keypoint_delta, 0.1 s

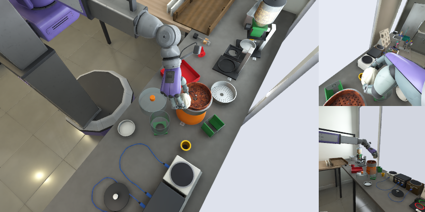R 81 580 305, 42 89 -15, -34 1 -94, 43, tips 15 17 122, 24 74 123, 5 76 123, -8 29 65, -17 31 57. Base. Camera 849, -1 90 44, 100 2 0

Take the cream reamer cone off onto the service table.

R465502460495500482504500511t503536486i498482497m500481494r500500499l501499501 B500500500
